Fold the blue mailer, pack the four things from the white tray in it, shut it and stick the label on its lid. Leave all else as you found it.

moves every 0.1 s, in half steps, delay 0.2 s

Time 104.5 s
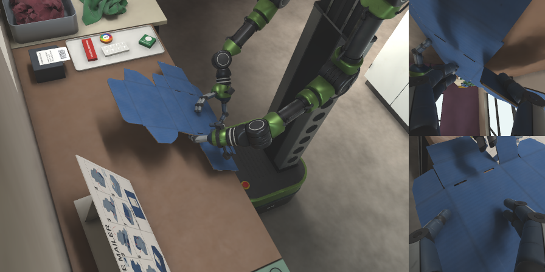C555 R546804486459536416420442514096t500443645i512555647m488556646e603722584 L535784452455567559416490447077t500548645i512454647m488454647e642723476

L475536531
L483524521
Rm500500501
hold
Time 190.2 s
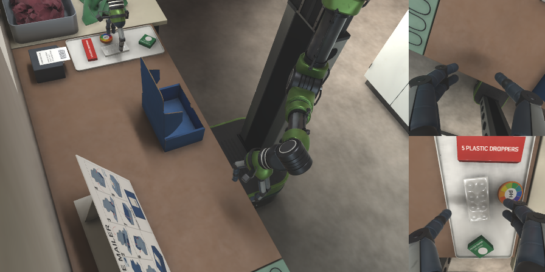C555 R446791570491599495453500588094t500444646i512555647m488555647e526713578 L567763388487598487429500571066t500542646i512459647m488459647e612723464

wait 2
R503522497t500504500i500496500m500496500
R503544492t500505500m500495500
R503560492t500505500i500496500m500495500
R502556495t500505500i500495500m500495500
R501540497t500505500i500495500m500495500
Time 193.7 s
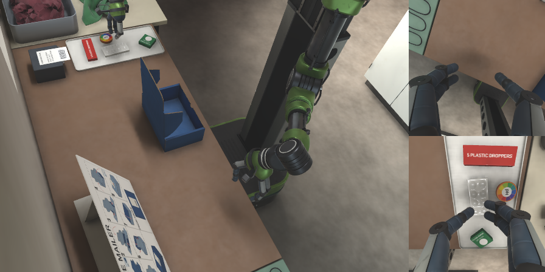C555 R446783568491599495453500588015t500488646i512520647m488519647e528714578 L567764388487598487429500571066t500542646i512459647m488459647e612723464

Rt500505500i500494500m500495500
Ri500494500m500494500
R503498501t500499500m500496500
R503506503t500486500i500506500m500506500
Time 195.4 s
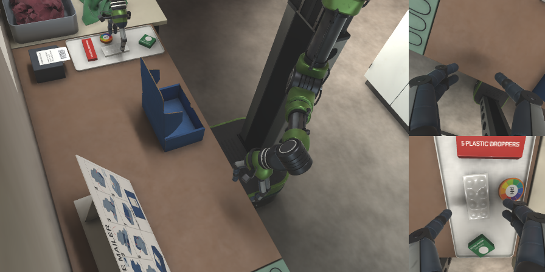C555 R448792570491599495454500589092t500445645i512554646m488554647e528714578 L567764388487598487429500571066t500542646i512459647m488459647e612723464

R503544503
R503558503t500505500i500495500m500495500
R502554504t500505500i500495500m500495500
R501540502t500505500i500495500m500495500
R503526501t500505500i500495500m500495500
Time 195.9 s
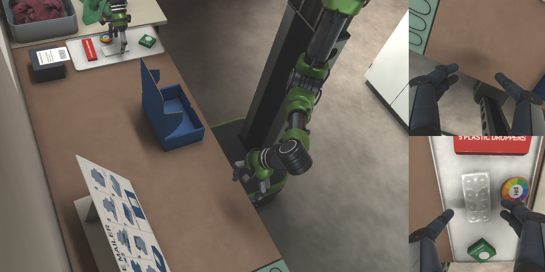C555 R448797570491599495454500589084t500449645i512550646m488550647e526713579 L567764388487598487429500571066t500542646i512459647m488459647e612723464

Rt500505500i500495500m500495500
Rt500505500i500495500m500495500
Rt500505500i500495500m500495500
Rt500505500i500495500
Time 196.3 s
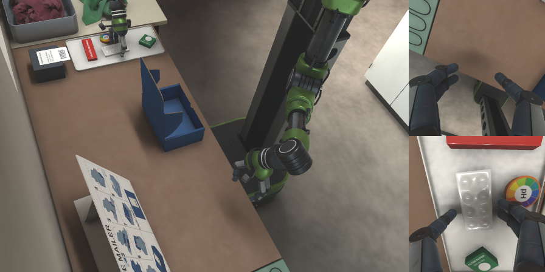C555 R448802571490599496454499589071t500456645i512543646m488545646e524712579 L567763388487598487429500571066t500542646i512459647m488459647e612723464

Rt500505500i500495500m500495500
Rt500505500i500495500m500495500
Rt500505500i500495500m500495500
Rt500505500i500495500m500494501
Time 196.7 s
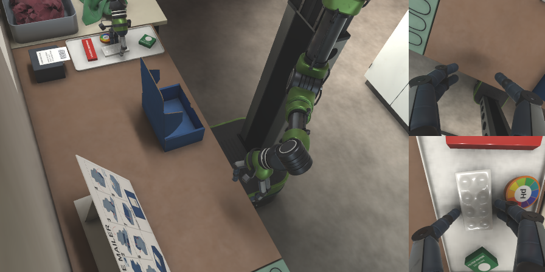C555 R448802571490599496454499589063t500461645i512538646m488544646e524712579 L567764388487598487429500571066t500542646i512459647m488459647e612723464

Rt500505500i500495500
Rt500499500i500501500m500495501
Rt500499500m500495500
hold
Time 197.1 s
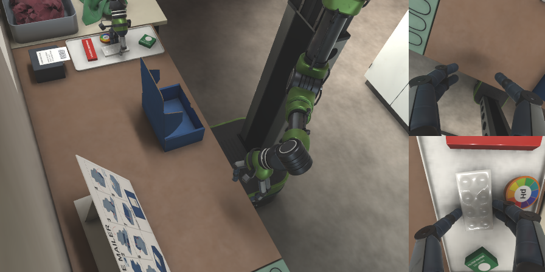C555 R448802571490599496453499589057t500464646i512536647m488540646e524712579 L567764388487598487429500571066t500542646i512459647m488459647e612723464

Rm500495500
Rm500495500
R504502498500500496500
R502502499502500490500m500495500
R502500499503500488500
R502500499504500489500m500495500
R504498498
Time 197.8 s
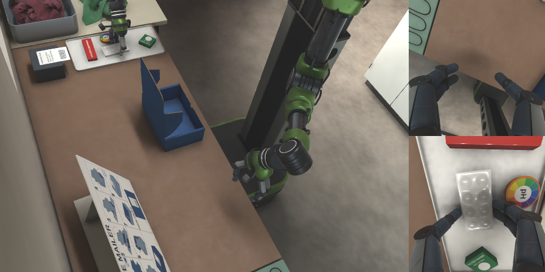C555 R448802571492600497453499589056t500464646i512536647m488538646e522711579 L567764388487598487429500571066t500542646i512459647m488459647e612723464

R504494498m500495500
R504488498t500503500i500498500m500498500
R503480501t500509498i500494499m500496499
R503470501t500514497i500490499m500492499
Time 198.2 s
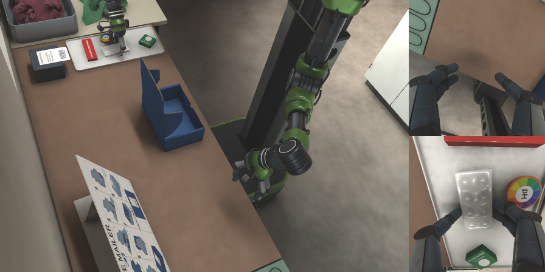C555 R448802570497600499453500589055t500464646i512536647m488535646e520709579 L567764388487598487429500571066t500542646i512459647m488459647e612723464

R503458501t500513497i500490498m500491498
R503446501t500509498i500492499m500491499
R500430500t500507499i500492499m500492499
R503424501t500497503i500500502m500500502
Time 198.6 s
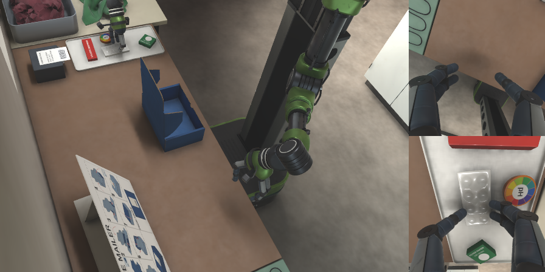C555 R448797570496600498453500589034t500477643i512527645m488527645e523711578 L567764388487598487429500571066t500542646i512459647m488459647e612723464

R502426499t500499503i500498502m500499502
R503442501t500500502i500498501m500498501
R503464501t500503500i500495500m500496500
Rt500504500i500495500m500495500
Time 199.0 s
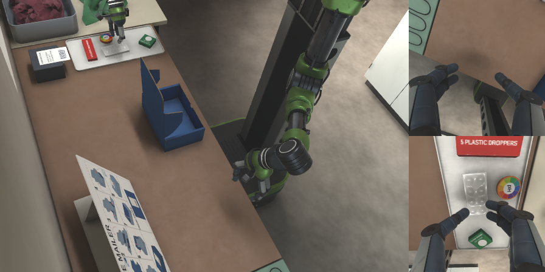C555 R448787570496600498454500589031t500477645i512524646m488525646e526713578 L567764388487598487429500571066t500542646i512459647m488459647e612723464

Rt500504500i500495500m500496500
Rt500504500i500495500m500496500
Rt500504500i500495500m500495500
Rt500504500i500495500
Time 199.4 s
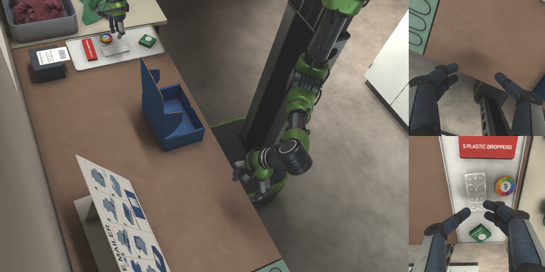C555 R448783570496600498454500589021t500481645i512519647m488520646e527713578 L567764388487598487429500571066t500542646i512459647m488459647e612723464

Rt500504500i500495500m500496500
Rt500504500i500495500m500495500
Rt500504500i500495500
Rt500504500i500495500m500495500
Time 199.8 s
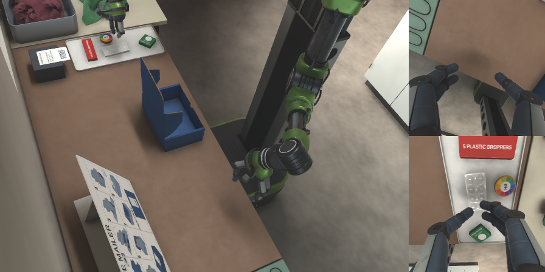C555 R448783570497600498453500589011t500486645i512513647m488515646e527713578 L567764388487598487429500571066t500542646i512459647m488459647e612723464

Rt500504500i500495500m500495500
Rt500499500i500501500m500501500
R502506499t500488500i500513500m500511500
R502516499501500497500t500479500i500520500m500520500
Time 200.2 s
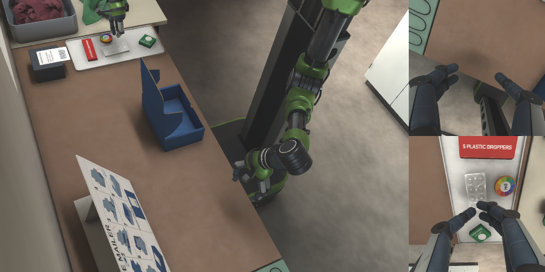C555 R448783570497600498453500589001t500491645i512507647m488510647e527713578 L567764388487598487429500571066t500542646i512459647m488459647e612723464

R502526499t500474500i500527500m500523500
R500534500503500497500t500476500i500525500m500524500
R500538500504502498500i500518500
R501540497504502498500
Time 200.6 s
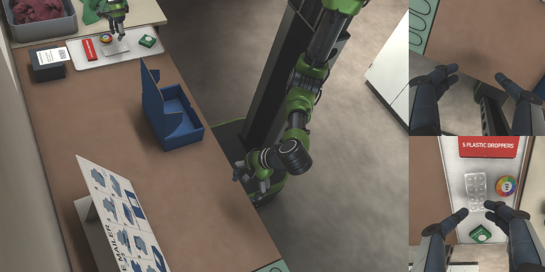C555 R448785570498600499453500588044t500468645i512529647m488529647e525713578 L567764388487598487429500571066t500542646i512459647m488459647e612723464

R501540497
R502540499502500499500
R503538501
R503536501
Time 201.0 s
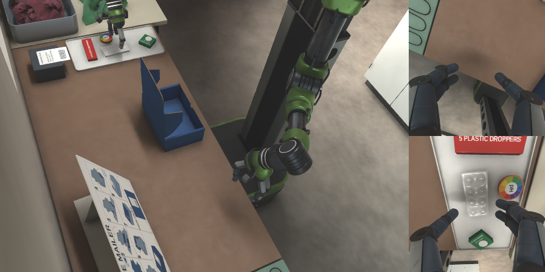C555 R448791570499600501454499589068t500457645i512542647m488542647e523712578 L567764388487598487429500571066t500542646i512459647m488459647e612723464

R501530502
R501528502
R503524501
R503520501
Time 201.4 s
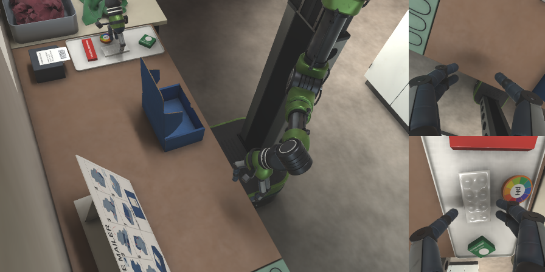C555 R448798570499600501454499589069t500457645i512542647m488542647e520710578 L567764388487598487429500571066t500542646i512459647m488459647e612723464

R502516499
R502512499
R502508499
hold
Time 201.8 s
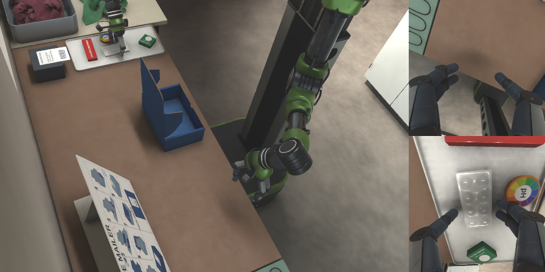C555 R448801570499600501454499589069t500457645i512542647m488542647e518709578 L567764388487598487429500571066t500542646i512459647m488459647e612723464

hold
hold
Rt500505500i500495500m500495500
hold
R503500501503500501500t500505500m500495500
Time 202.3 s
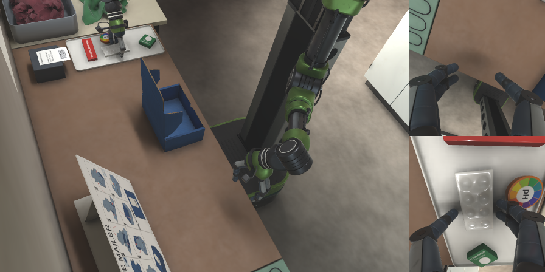C555 R448803570499600501454499589069t500457645i512542647m488542647e517708578 L567764388487598487429500571066t500542646i512459647m488459647e612723464

Rt500505500i500495500m500495500
Rt500505500i500495500m500495500
Rt500505500i500495500m500499500
Rt500505500i500495500m500501500
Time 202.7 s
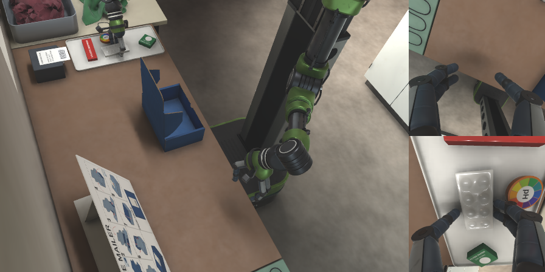C555 R448802570499600501454498589060t500461645i512537647m488537647e518708578 L567764388487598487429500571066t500542646i512459647m488459647e612723464

R501502502t500501500i500499500
Rt500505499i500496499m500495499
Rt500510498i500492498m500491498
Rt500514497i500489497m500489498
Rt500513498i500490498
Rt500514498i500489498m500490499
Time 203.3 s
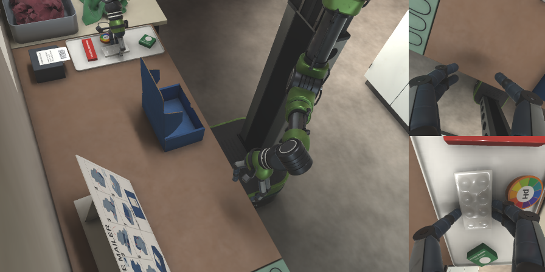C555 R448803570499600502454498589052t500465645i512533646m488533646e517708578 L567764388487598487429500571066t500542646i512459647m488459647e612723464

hold
R501498502
R501496502
R501490502
R503482501
R503472501
R503462501
R502446499
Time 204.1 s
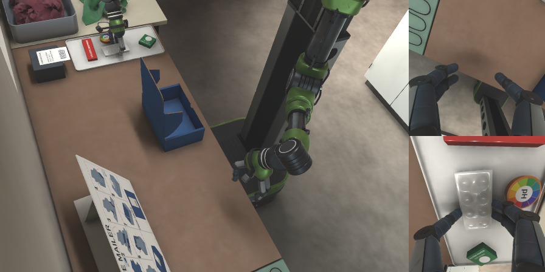C555 R448802570499600502454498589051t500465645i512533646m488533646e518709578 L567764388487598487429500571066t500542646i512459647m488459647e612723464

R502432499
R502422499
R501420502
R503434501
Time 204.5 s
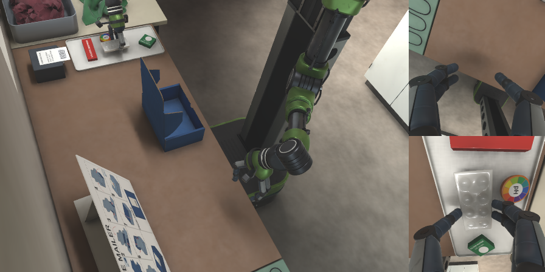C555 R448793570499600502454498589051t500465645i512533646m488533646e524712577 L567763388487598487429500571066t500542646i512459647m488459647e612723464

R503458501
hold
hold
hold
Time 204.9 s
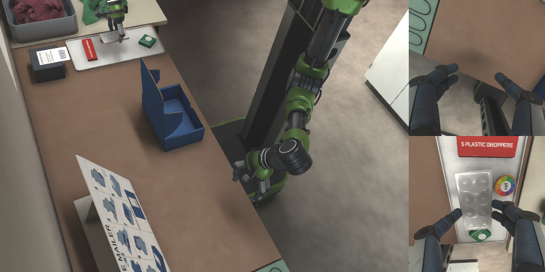C555 R448783570499600502454498589051t500465645i512533646m488533646e526713577 L567764388487598487429500571066t500542646i512459647m488459647e612723464

hold
R524498476503506501500
R547500450507512501500
R575502419512518503500
R592502403514524507500
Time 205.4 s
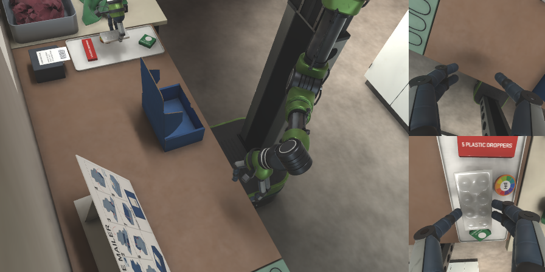C555 R448783569499600502455497589051t500465645i512533646m488533646e526713577 L567763388487598487429500571066t500542646i512459647m488459647e612723464

R607500387513530509500
R617498381511534510500
R624494377505538511500
R628490380497538512500
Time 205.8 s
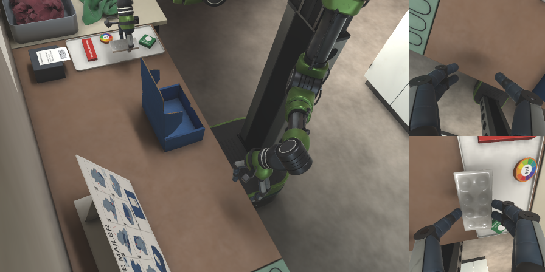C555 R461784555497599510466489593051t500465645i512533646m488533646e543720572 L567764388487598487429500571066t500542646i512459647m488459647e612723464

R630484386491536513500
R630478390483532512500
R631472392480528509500
R629470393476522505500
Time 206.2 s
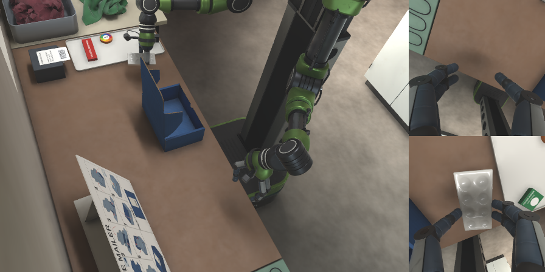C555 R481782535493599513487486598051t500465645i512533646m488533646e565723572 L567764388487598487429500571066t500542646i512459647m488459647e612723464

R629468393483508501500
R626470392493494494500
R610482384502480490500
R588496374506470489500
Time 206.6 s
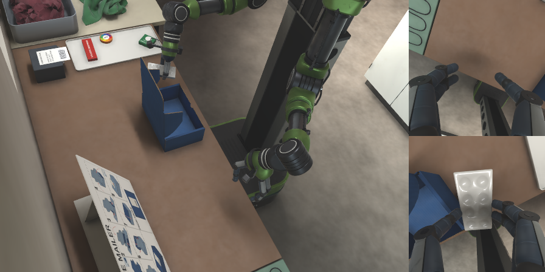C555 R505777515490599504500496600051t500465645i512533646m488533646e580722582 L567764388487598487429500571066t500542646i512459647m488459647e612723464

R558504357504470489500
R531504343498474492500
R511502337495480494500
R502498345491484495500
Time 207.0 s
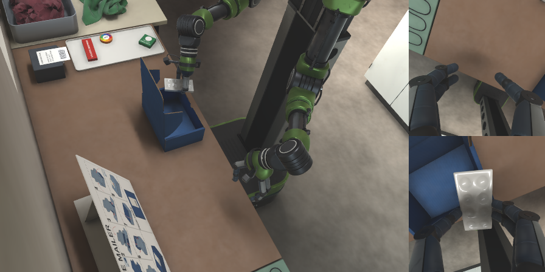C555 R518776498494600505488494599051t500465645i512533647m488533646e573723579 L567764388487598487429500571066t500542646i512459647m488459647e612723464

R498496391
R497494440
R497496479
hold
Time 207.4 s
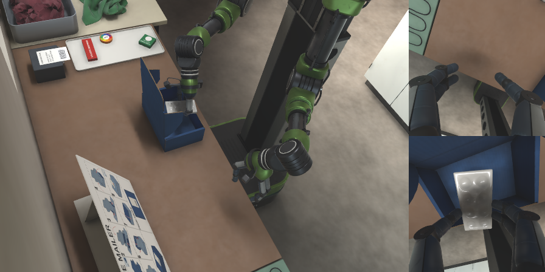C555 R519777473497600502478497597051t500465645i512533646m488533646e562723563 L567764388487598487429500571066t500542646i512459647m488459647e612723464

hold
hold
hold
hold
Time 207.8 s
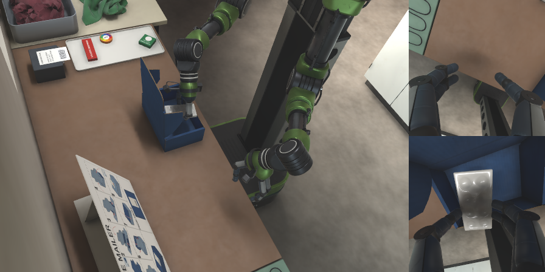C555 R519777470497600501477498597051t500465645i512533647m488533646e561722561 L567764388487598487429500571066t500542646i512459647m488459647e612723464

R499498503
hold
hold
R487508500
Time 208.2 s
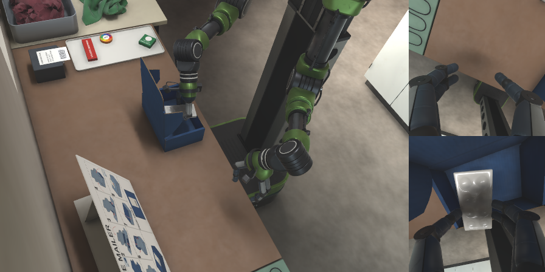C555 R519777470497600501477498597051t500465645i512533647m488533646e561722561 L567764388487598488429500571066t500542646i512459647m488459647e612723464

R473516495
R471528494
R479540497
R489560501
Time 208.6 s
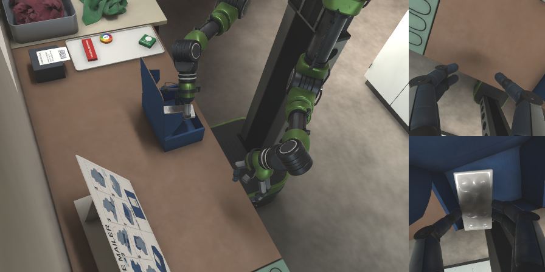C555 R517778470497600501477498597051t500465645i512533646m488533646e560722560 L567764388487598487429500571066t500542646i512459647m488459647e612723464

R497580503
R502596504
R502598504
R501582502
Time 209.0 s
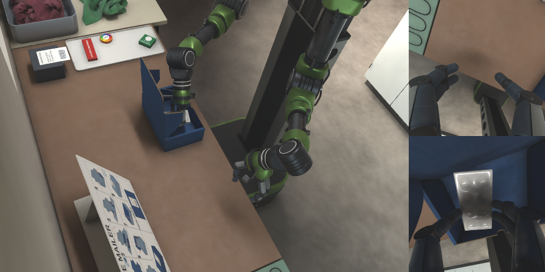C555 R514787469497600502477498597051t500465645i512533646m488533646e558721558 L567764388487598487429500571066t500542646i512459647m488459647e612723464

R501558502
R501532502
R502514504
hold
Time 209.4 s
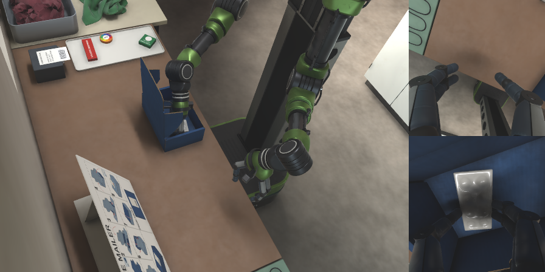C555 R514801469497600502477498597051t500465645i512533647m488533646e557721555 L567764388487598487429500571066t500542646i512459647m488459647e612723464

hold
hold
Rt500509499i500492499m500492499
R501496502t500503500i500497500m500497500
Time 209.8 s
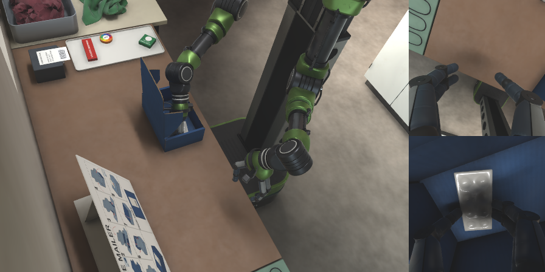C555 R514803469497600501477498597051t500465645i512534647m488533646e557721555 L567764388487598487429500571066t500542646i512459647m488459647e612723464

R502480504t500499500i500501500m500501500
R503454503501500502500t500498500i500502500m500502500
R512410508496500511500t500497500i500503500m500503500
R525378515492502517500t500496500i500505500m500505500
R528380531490506522500t500489500i500511500m500512500
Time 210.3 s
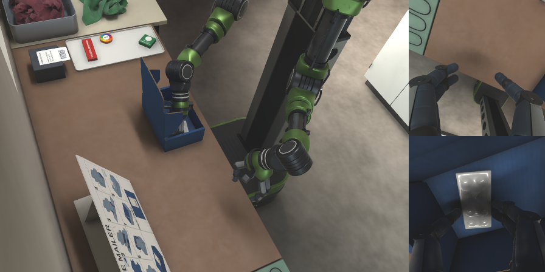C555 R514799469497600501477498597055t500463645i512535647m488535647e557721556 L567764388487598488429500571066t500542646i512459647m488459647e612723464

R521400550491512519500
R496438592497528512500
R469466629501542506500
R455480646502544499500m500501500
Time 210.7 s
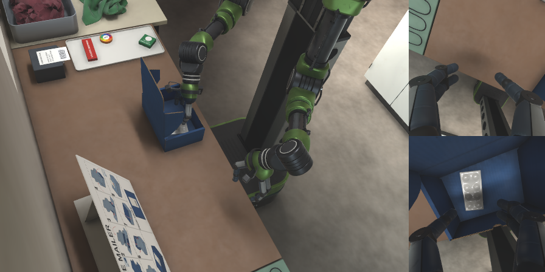C555 R518781474486599497481501598075t500454645i512545647m488545647e564723566 L567764388487598487429500571066t500542646i512459647m488459647e612723464

R451480648502538495500
R452486650501520493500
R445496655500512491500
R424506647502530486500
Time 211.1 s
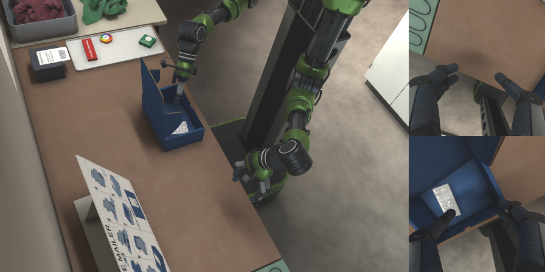C555 R511777496486599500503500600077t500452645i512546647m488547647e573723579 L567764388487598487429500571066t500542646i512459647m488459647e612723464

R400512632504558480500
R376518614507578477500
R362522603509588481500
R354526595509586485500
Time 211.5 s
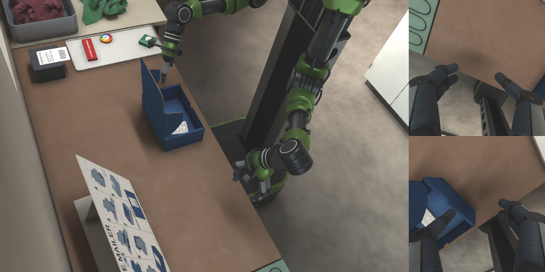C555 R498778519495600502523499597078t500452645i512546647m488547647e579722580 L567764388487598487429500571066t500542646i512459647m488459647e612723464

R351526592508584490500
R350526591506576495500
R348522587504568500500
R348518585504560505500
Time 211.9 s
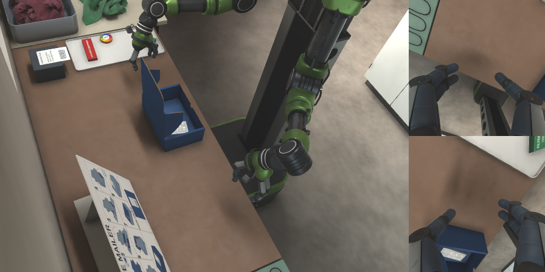C555 R475782534507600506564491576078t500452645i512546647m488547647e567723573 L567764388487598487429500571066t500542646i512459647m488459647e612723464

R344510582503552507500
R337506581502546510500
R333500581501540511500
R332498579500534513500
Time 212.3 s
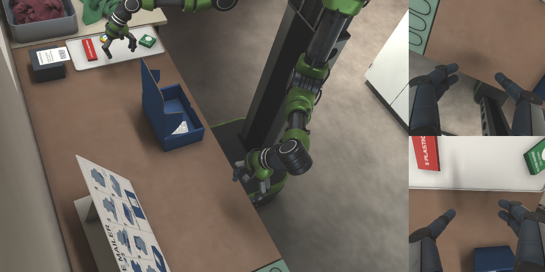C555 R447785549507600505587491548078t500452645i512546647m488547647e543720569 L567764388487598487429500571066t500542646i512459647m488459647e612723464

R344498572500528513500
R387518552499520512500
R436538529
R477538513
